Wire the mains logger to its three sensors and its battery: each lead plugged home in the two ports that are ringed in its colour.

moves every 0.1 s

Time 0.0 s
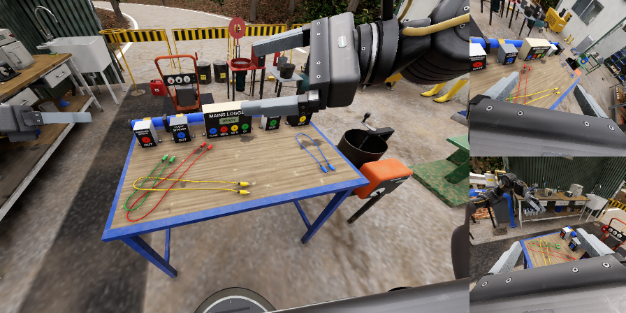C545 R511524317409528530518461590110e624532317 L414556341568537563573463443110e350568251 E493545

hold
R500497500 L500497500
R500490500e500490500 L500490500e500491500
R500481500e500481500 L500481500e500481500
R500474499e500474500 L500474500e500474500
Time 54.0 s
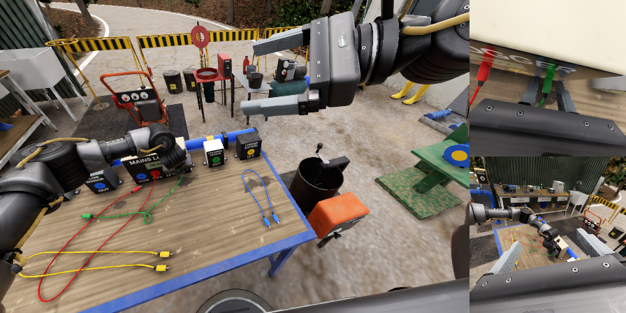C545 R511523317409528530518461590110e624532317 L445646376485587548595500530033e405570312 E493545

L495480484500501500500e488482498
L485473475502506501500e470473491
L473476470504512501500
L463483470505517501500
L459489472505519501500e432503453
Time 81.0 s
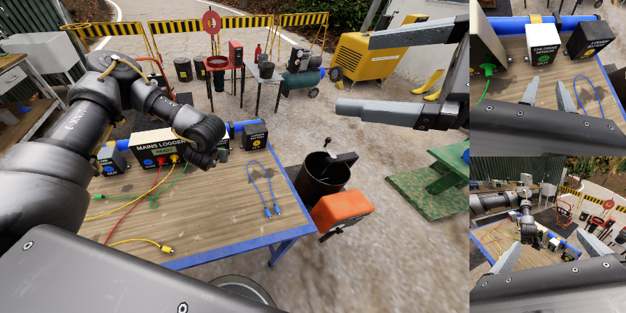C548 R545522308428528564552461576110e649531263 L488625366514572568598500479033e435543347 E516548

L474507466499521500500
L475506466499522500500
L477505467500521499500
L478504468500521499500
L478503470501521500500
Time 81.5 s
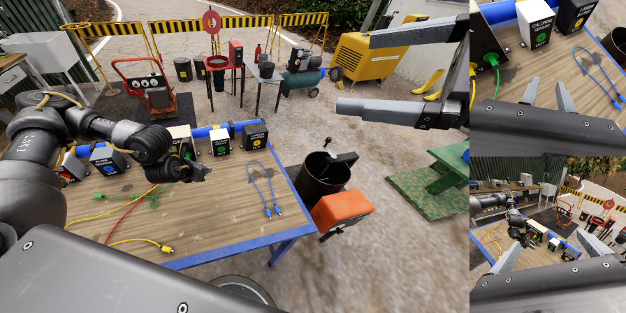C548 R545522308428528564552461576110e649531263 L477628350536572559586500448033e394560333 E516548

L479503470501522500500
L480503470501522499500
L480503470500522499500
L480504470500522499500
L480504470500522499500
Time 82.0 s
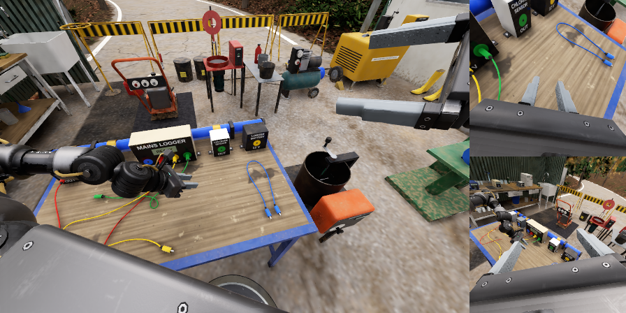C548 R545522308428528564552461576110e649531263 L467630336554572543562500422033e366565304 E516548

L480505470500522499500
L479505470500522499500
L479506469500521500500
L478506468500521500500
L478507467500521500500
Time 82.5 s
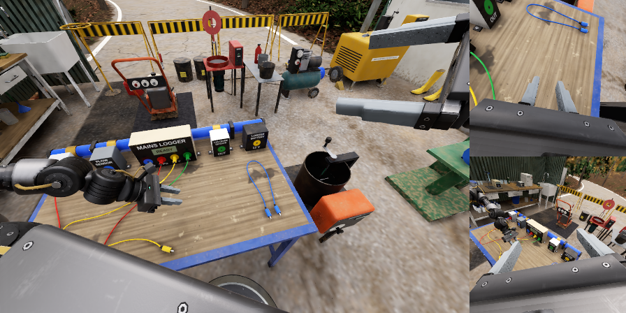C548 R545522308428528564552461576110e649531263 L457633321566572522531500405033e356557287 E516548

L478507467500521500500
L477507466500521500500
L477508466499521500500
L476509464499521500500
L476510463500521500500
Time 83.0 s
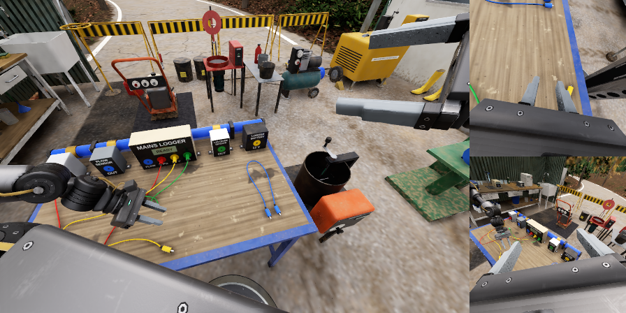C548 R545522308428528564552461576110e649531263 L446637305570572498497500400033e353551278 E516548

L478510464500519500500
L481511467500516500500
L489511475499511500500
L494511482
L499508491500503500500
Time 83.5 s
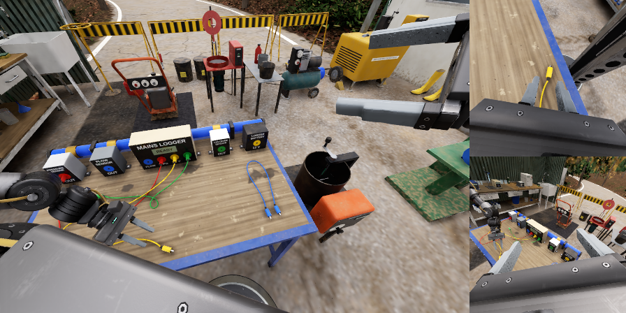C548 R545522308428528564552461576110e649530263 L438642291568571482474500403033e352549276 E516548

L500504496
hold
hold
hold
L505505499
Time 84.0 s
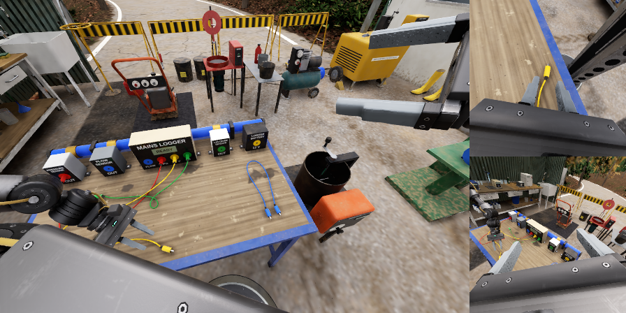C548 R545522308428528564552461576110e649530263 L438643290567572482473500404033e352550276 E516548

L511511497
L517518495500499501500
L520522495
L520522494
L518519495
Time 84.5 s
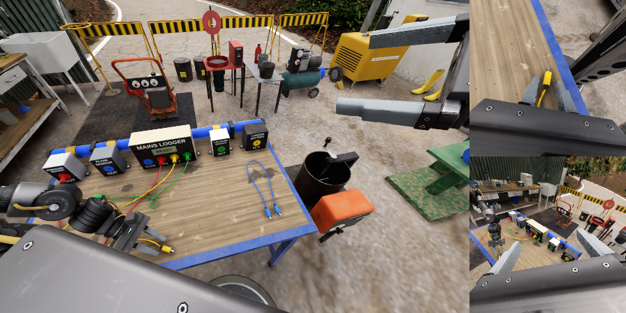C548 R545522308428528564552461576110e649530263 L446652287567572482474500403033e355558284 E516548

L513514496
L510509498500500500500
L505506498
hold
hold
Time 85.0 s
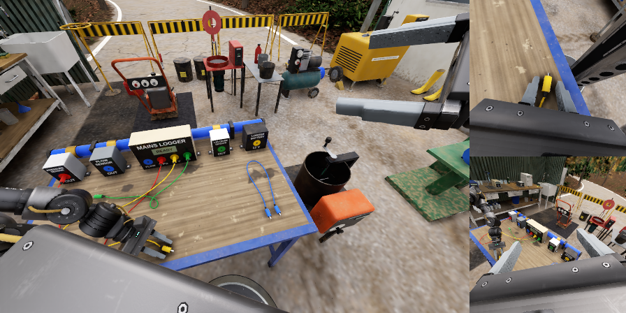C548 R545522308428528564552461576110e649530263 L450655286567572482474500403033e357564288 E516548

hold
L500500500500500500467
hold
hold
hold
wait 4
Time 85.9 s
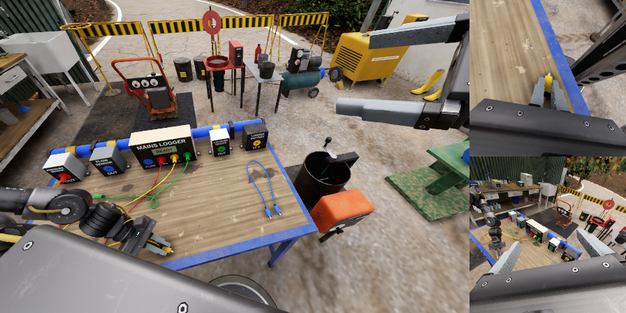C548 R545522308428528564552461576110e649530263 L450655286567572482474500403013e357564288 E516548

L505489504
L511478510
L523471522500499500500e505497513
L534472533500497500500e512503526
L542476542500494500500
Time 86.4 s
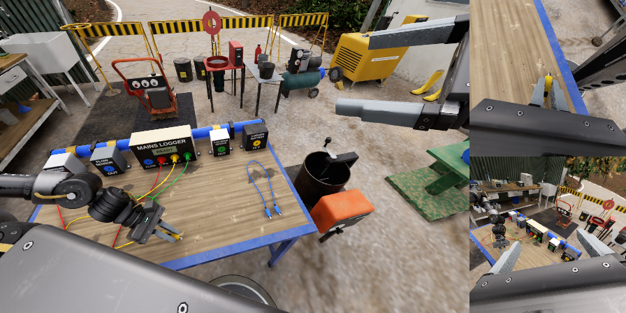C548 R545522308428528564552461576110e649531264 L459645296567572484476500403013e359563293 E516548

L544482545500491500500
L546486547500488500500
L546488547500486500500
L546490548501483499500
L545492548501481499500
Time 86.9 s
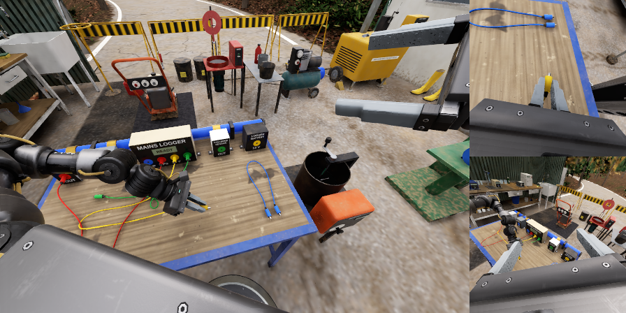C548 R545522308428528564552461576110e649531263 L481639318569572499498500400013e372570311 E516548

L542494546500479500500
L539495544500478500500e538508534
L535496541500478500500e537508530
L533497539501478500500e537507528
L530498536501478500500
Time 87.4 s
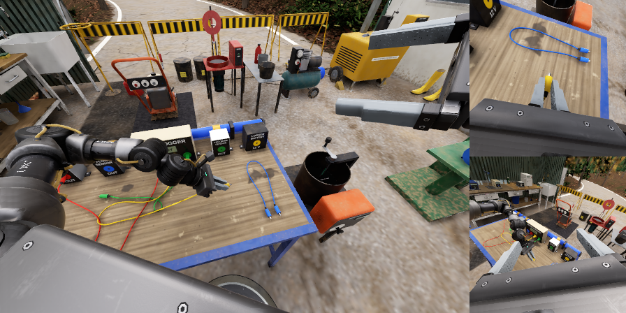C548 R545522308428528564552461576110e649531263 L499637339566572523534500406013e389575326 E516548

L528499534501478500500
L526499533500477500500
L524499531500478500500
L523500530500478500500
L522501529500478500500
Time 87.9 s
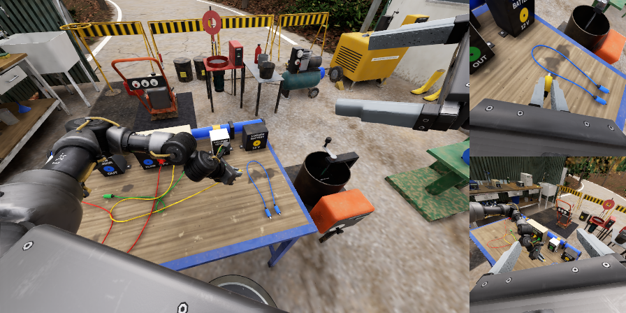C548 R545522308428528564552461576110e649531263 L511637354553572545565499424013e409577337 E516548

L521501528500477500500
L520501527500477501500
L520501527501477501500
L519501527501477501500e563494511
L518501527500478500500
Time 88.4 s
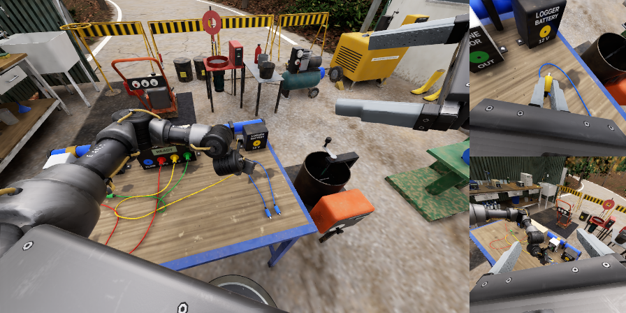C548 R545522308428528564552461576110e649531263 L521638367533572562588500453013e436575344 E516548

L517502526500478500500
L517503525500477500500e561492499
L517504525500477501500e563483498
L517503526500477501500e560486494
L516504526500478501500e554495489
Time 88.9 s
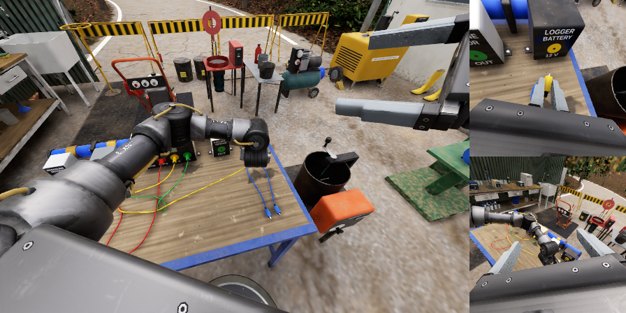C548 R545522308428528564553461576110e649530263 L529639380508572569599500488013e463570344 E516548

L516505526500478500500
L515507526500478500500
L513508524500480500500
L511509521500483500500
L507509517500489500500
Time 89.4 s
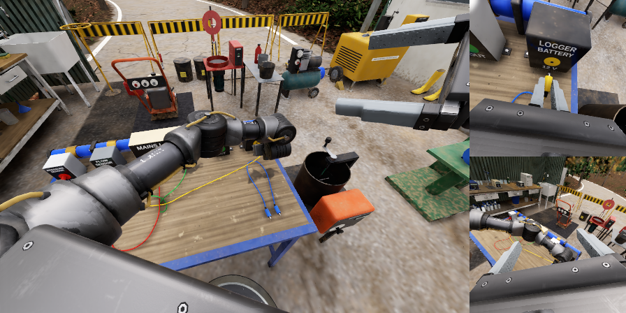C548 R545522308428528564553461576110e649530263 L536642391485572568598500521013e487571335 E516548

L504508513500494499500
L500506508
L500504504
hold
L500501501
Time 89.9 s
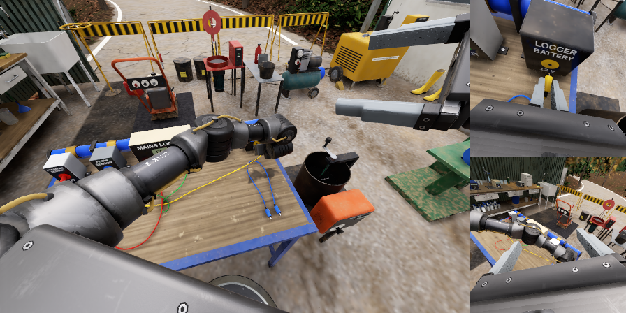C548 R545522308428528564552461576110e649531263 L537645394484572568597500523013e492573332 E516548

hold
hold
hold
L498499502
L498499504
L497500507500500501500
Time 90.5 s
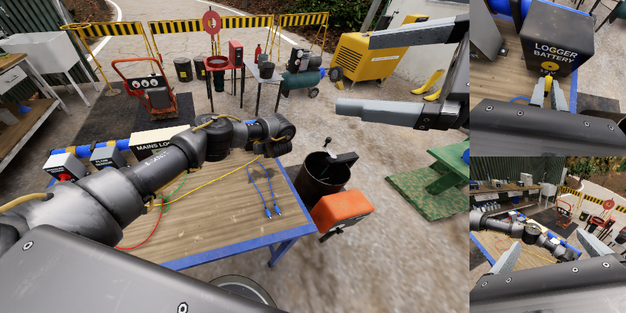C548 R545522308428528564552461576110e649531263 L536644395484572568597500523013e491572333 E516548

L497500507
L497500508
L497499508
L498500509
L498500508
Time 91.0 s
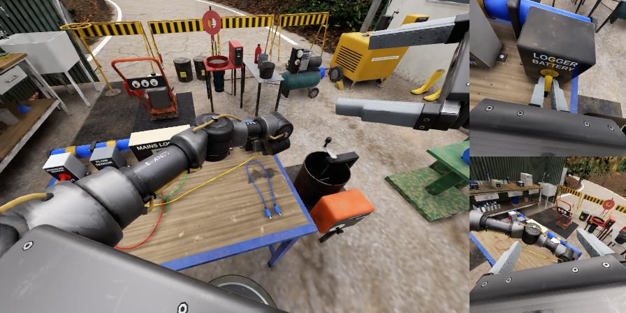C548 R545522308428528564552461576110e649531263 L535645399483572568597501523014e491572333 E516548

L498500508
L497500510
L497500511
L497500511
L497500511
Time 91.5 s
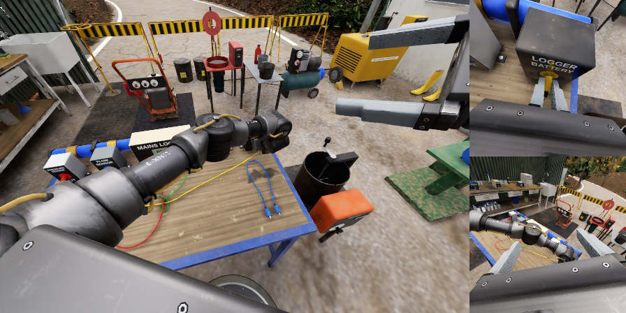C548 R545522308428528564552461576110e649531264 L534644401483573566597501523013e492572333 E516548

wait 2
L497500512
L496500513
L496500514
hold
L496500515
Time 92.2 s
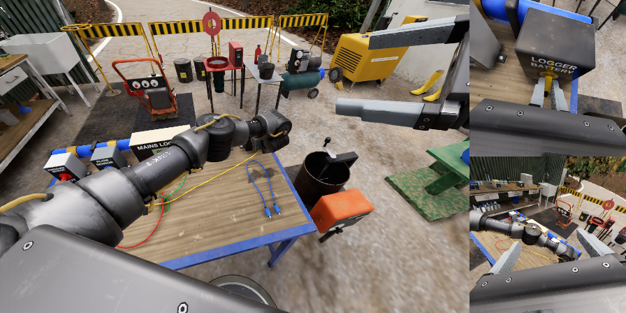C548 R545522308428528564552461576110e649531265 L534645401483574566597501523013e492572333 E516548

hold
hold
hold
hold
hold
L498500507
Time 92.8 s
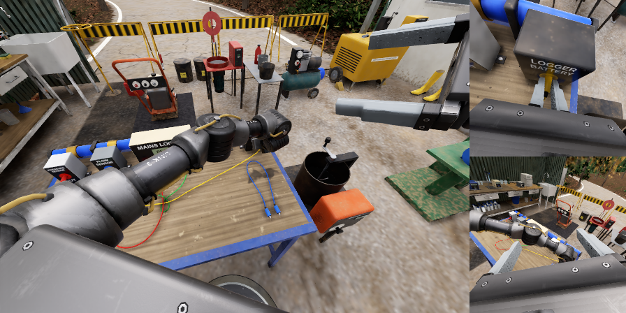C548 R545522308428528564552461576110e649531264 L534645402483573566597501523013e493572333 E516548

L499500502
L499500500
L500500498
hold
L500500498
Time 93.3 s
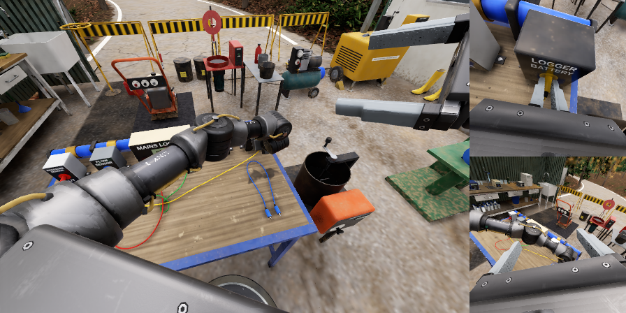C548 R545522308428528564552461576110e649531263 L534645400484572568597500523013e491572332 E516548

hold
hold
L500500498500499500520
hold
hold
hold
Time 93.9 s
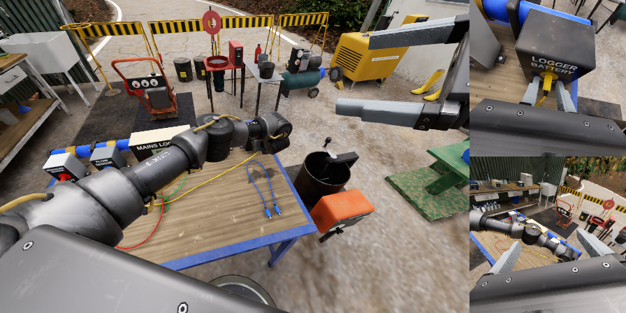C548 R545522308428528564552461576110e649531263 L534645400483571568597500524033e492572332 E516548

hold
hold
hold
hold
L501492490500501500496
L503485481500503500500
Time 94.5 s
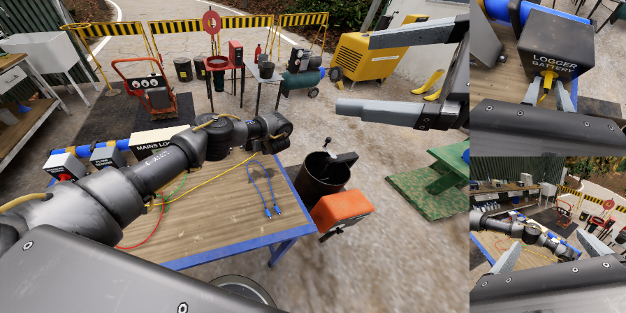C548 R545522308428528564552461576110e649531263 L535643398483572568597500523029e491572333 E516548

L505483479500509500500
L505488482500516500500
L503491485500520500500
L503493485500522500500
L503495485499522500500
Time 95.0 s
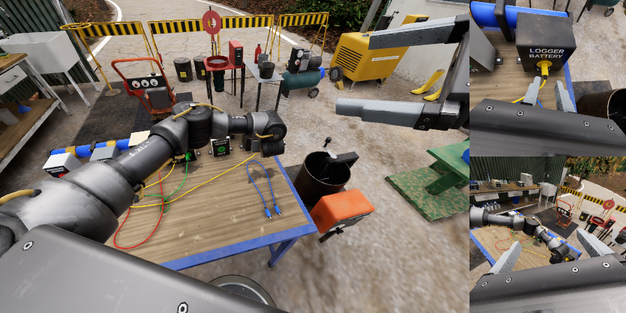C548 R545522308428528564552461576110e649531263 L537638390503571570600500495029e478568340 E516548

L503496484499522500500
L503496485500522500500
L503496485500522500500
L503497485500522500500
L503497485500522500500
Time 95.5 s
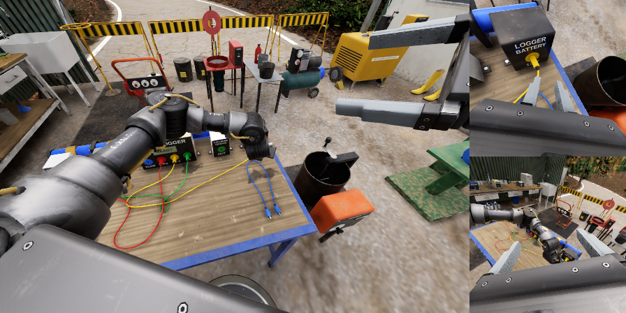C548 R545522308428528564552461576110e649531263 L538636382527571565592501460029e462564345 E516548

L503498485499522499500
L502498485499522499500
L502498485500522499500
L501498485500522500500
L502498484500522500500e478493501
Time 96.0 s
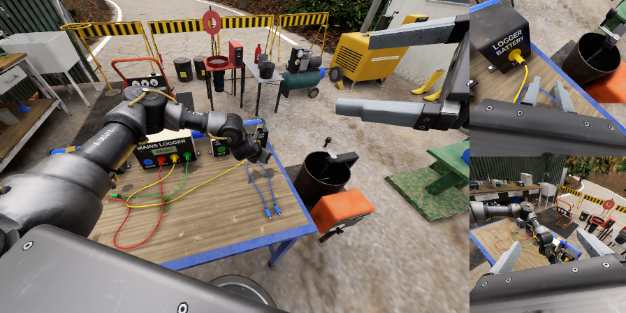C548 R545522308428528564552461576110e649531263 L539635375549572550572501430029e447561347 E516548

L502499484500523500500
L501499484500522500500
L500499484500522500500
L500500484499522500500
L500501484499522499500
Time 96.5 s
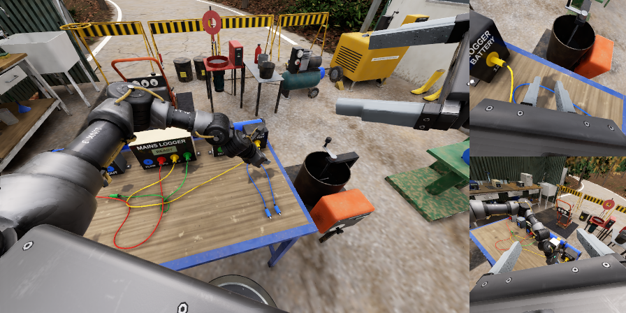C548 R545522308428528564552461576110e649531263 L540635367563572529542500409029e439559347 E516548

L500500484500522499500
L500500484500522500500
L499500484500522500500
L499501484500522500500
L498502484500522500500
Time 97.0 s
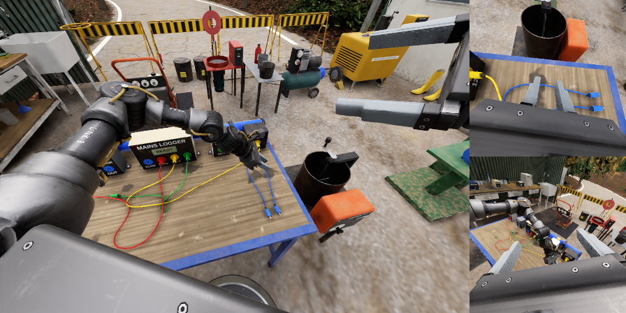C548 R545522308428528564552461576110e649531263 L539635360570571505506501400029e435559347 E516548

L498501484499522500500e505492501
L498501483499522500500
L498501483500522500500
L498502483500522500500
L497502483500522500500
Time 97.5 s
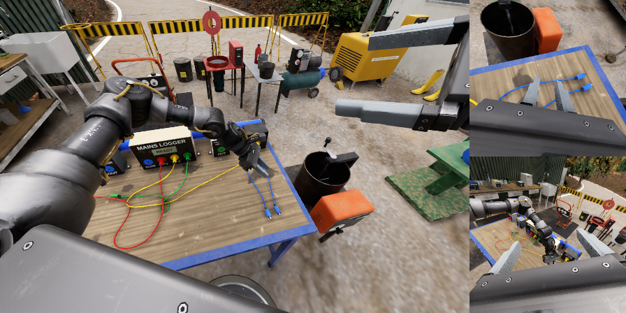C548 R545522308428528564552461576110e649531263 L538636352567571479470500405029e438556347 E516548

L497502484500521500500
L497502483500522500500
L497502483500522500500
L496503483499522500500
L496503484499522500500
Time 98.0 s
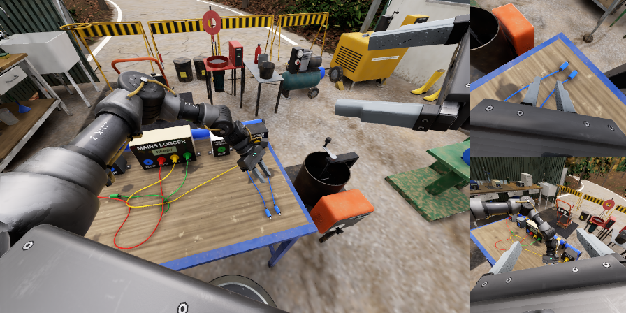C548 R545522308428528564552461576110e649531263 L537638344555571456438500422029e446554348 E516548

L496503484500522500500
L496503483500522500500
L496505483500521500500
L495506482500522501500
L495506483500522501500
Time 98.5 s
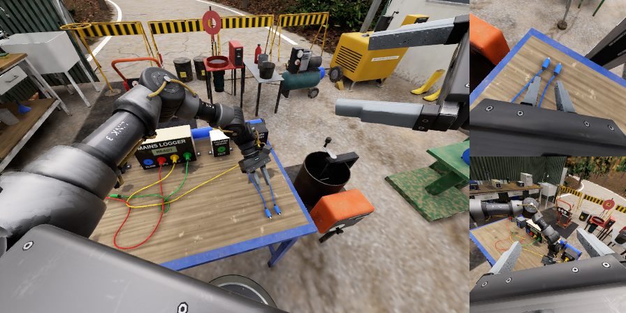C548 R545522308428528564552461576110e649531263 L534640336536571439414500449029e459551346 E516548

L496505485500520500500
L497506487500516500500
L498507488500511500500
L500507489500506500500
L500505492500503500500
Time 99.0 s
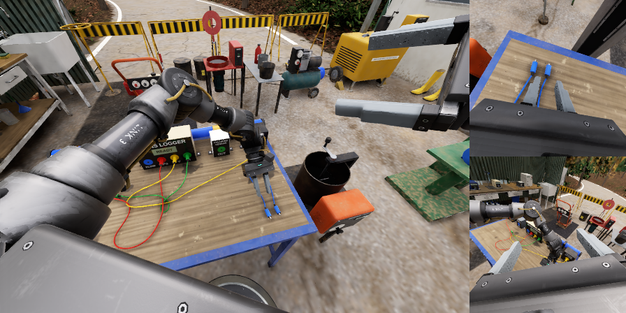C548 R545522308428528564552461576110e649531263 L534643330523571433405500468029e470551344 E516548

L500503495
hold
hold
hold
L502505495
L504511490
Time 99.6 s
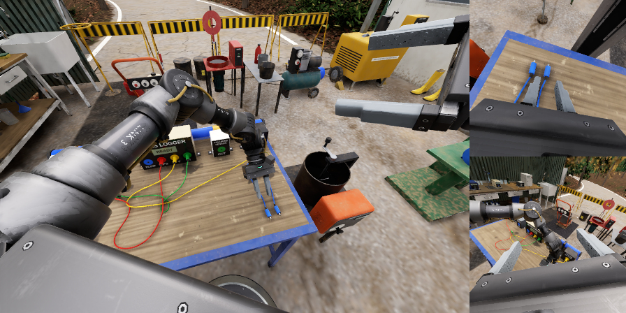C548 R545522308428528564552461576110e649531263 L534644328522571433405500469029e471551344 E516548

L506518483
L507521480
L507522479
L506519482
L504514486
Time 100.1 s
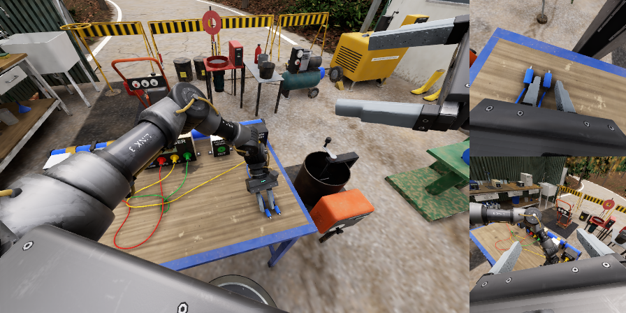C548 R545522308428528564552461576110e649531263 L537654319522571433405500469029e474558343 E516548

L503509490
L501505495
L501503498
L500501500
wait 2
L500500500500500500471
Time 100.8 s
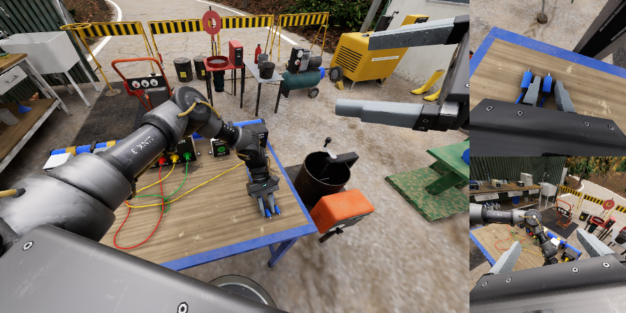C548 R545522308428528564552461576110e649531263 L538656317522571433405500469029e475560342 E516548

hold
hold
hold
hold
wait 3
L495488501
